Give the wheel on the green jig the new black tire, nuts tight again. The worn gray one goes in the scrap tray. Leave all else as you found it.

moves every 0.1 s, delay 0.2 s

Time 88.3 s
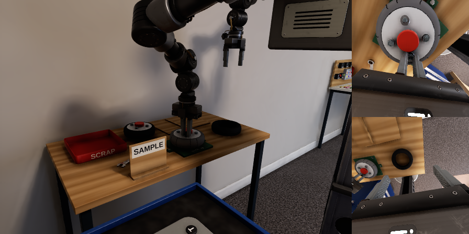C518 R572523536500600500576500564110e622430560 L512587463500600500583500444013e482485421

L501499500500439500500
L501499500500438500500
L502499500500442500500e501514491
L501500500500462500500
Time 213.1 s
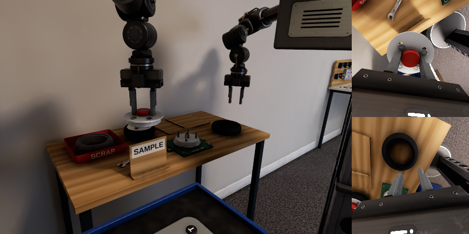C518 R573564508500600500593500462037e597471558 L477548409501600500599499486044e464456355

hold
R499501499 L500501498
hold
L500501499
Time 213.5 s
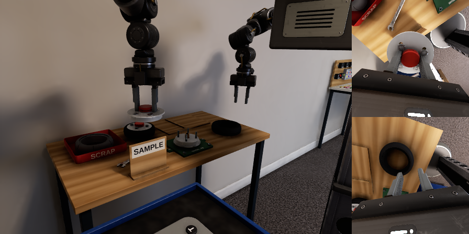C518 R579564510500600500590500457037e606471558 L478548417500600500598500480044e461456364

L500499500
hold
hold
hold
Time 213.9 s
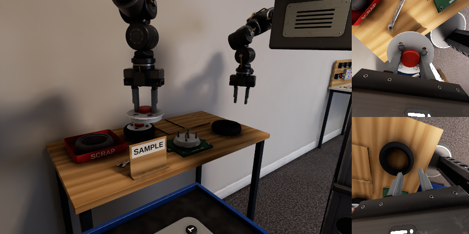C518 R578564510500600500590500457037e606472558 L477549416501600500598499480044e461456363

hold
R501510500
R502522500
R503533501500501500500
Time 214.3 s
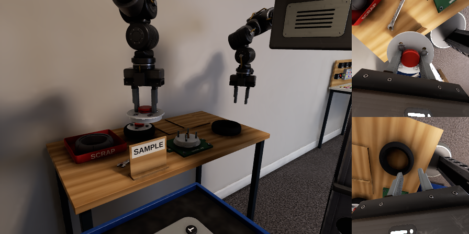C518 R578564510500600500590500457037e606472558 L477549416501600500598499480044e461456363

R502537501
R503538501
R503537500
R502533501
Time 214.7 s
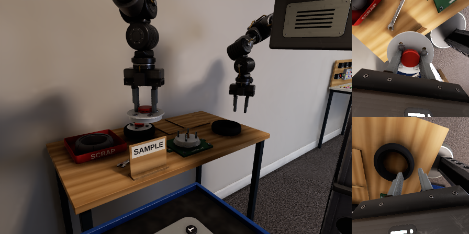C518 R579577510500600500590499456037e608480557 L477549417501600500598500480044e461456363

R501526501
R501516500
Re499502499
hold
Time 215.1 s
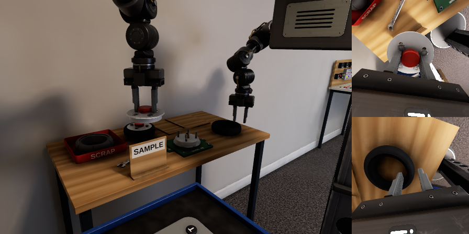C518 R579589510500600500590500456037e610489555 L477549416501600500598500480044e461456363

hold
hold
hold
hold
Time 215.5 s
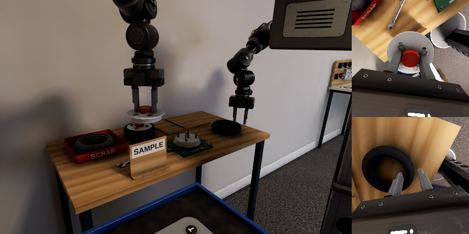C518 R579590510500600500590500456037e610490554 L477549416501600500598499480044e461456363

R501499501
hold
R500499500
hold
hold
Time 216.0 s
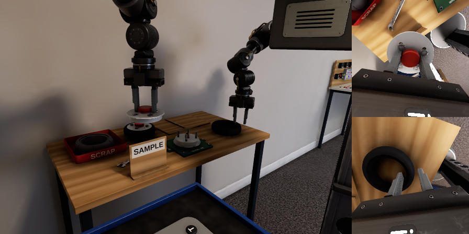C518 R580590511500600500590500456037e610489555 L477549416501600500598500480044e461456363

hold
R500508500
R499515500500501500500
R499520500
R499518500
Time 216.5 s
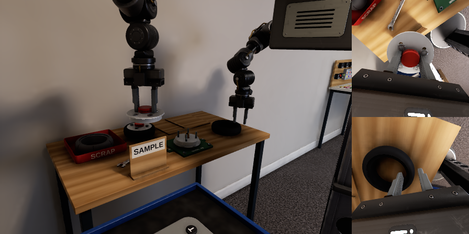C518 R579590510500600500590500456037e610490554 L477549416501600500598500480044e461456363

R500512500
hold
hold
hold
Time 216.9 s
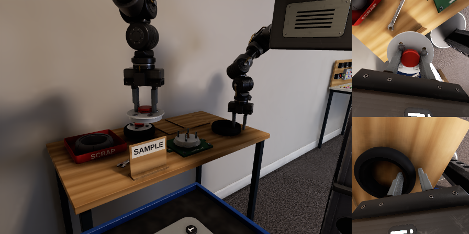C518 R579597510500600500589500455037e610494552 L477549416501600500598499480044e461456363

R501500500501500501462
hold
R501500500500500500500
hold
hold
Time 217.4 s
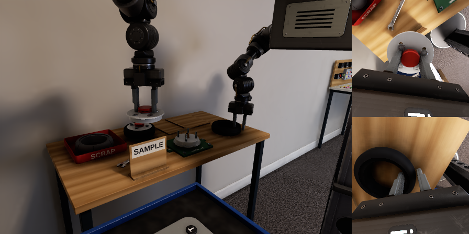C518 R579597510500600501589501455032e611494552 L477549416501600500598500480044e461456363

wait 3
R500491500
R500482499
R499470500
R499460500
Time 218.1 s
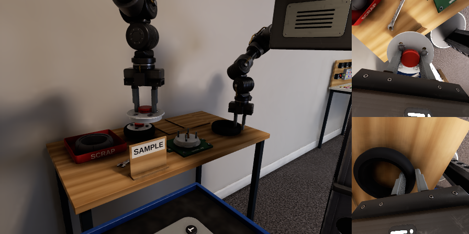C518 R579597510500600500589500455025e611494553 L477549416501600500598500480044e461456363

R499450499e493467510
R498443498500498501500e489461508
R489446493500493500500e479462504
R477452487500487500500e464460496
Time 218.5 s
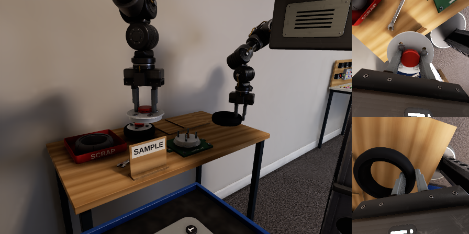C518 R579583510500600500589500455025e609485556 L477549417501600500598499480044e461456363

R463469479500478500500e448467484
R453485475501472501500e444478476
R448496471501469500500e446492471
R447498471501470501500e451495469
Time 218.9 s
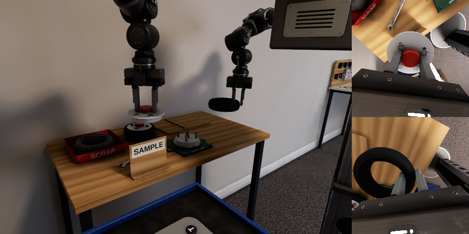C518 R572565506500600500595500470025e597471555 L478549417500600500598500480044e461456363

R447498471500469501500
R448498472500469502500
R448498472500469502500
R450499472500471502500
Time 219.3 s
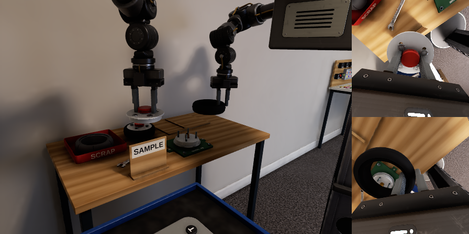C518 R554564497501600500600499506025e577468542 L477549416501600500598499480044e461456363

R455504475500474501500
R465511480500479501500
R478522488500487501500
R490528495500494502500
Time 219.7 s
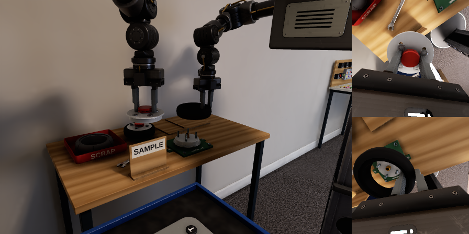C518 R532565485501600501587499549025e563468528 L477549416501600500598500480044e461456363

R499530500
R501525501
R501514501499500501500
R500505500
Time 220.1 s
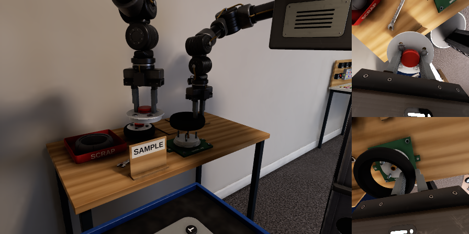C518 R526575481500600501580499559025e559474521 L477549416501600500598499480044e461456363

R500499499
hold
hold
hold
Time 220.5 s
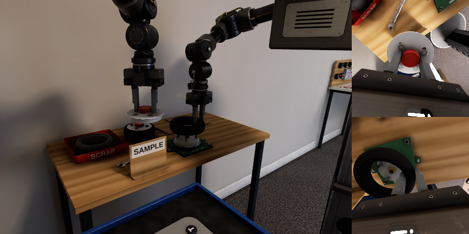C518 R526579482500600501580499560025e560477520 L477549416501600500598499480044e461456363

R500505501
R500511501
R501516500
R501516499499500501500
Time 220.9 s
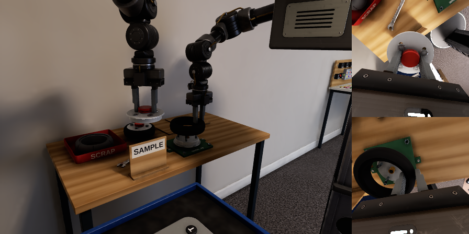C518 R526579482500600501580500559025e560478520 L477549417501600500598499480044e461456363

R501515500
R500512500
R500507500
hold
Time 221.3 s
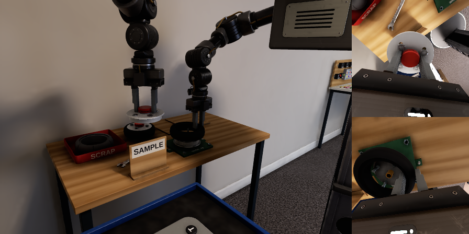C518 R526585482500600500580500559025e560482519 L477549416501600500598499480044e461456363

hold
hold
R501501500
R501503500
R501504500
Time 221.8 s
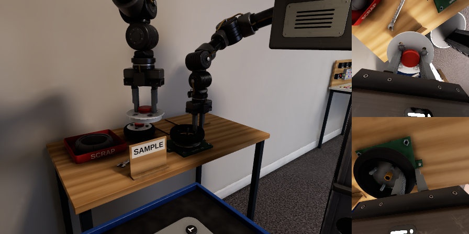C518 R526588482500600500580500559025e560484518 L477549416501600500598499480044e461456363

R500503500
R500502500
hold
hold
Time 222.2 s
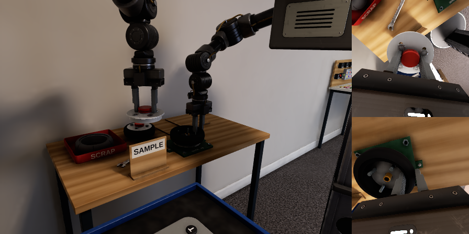C518 R526590482500600500580500559025e561485518 L477549416501600500598499480044e461456363

hold
R500501500
R500504500
R501506500
R501506500
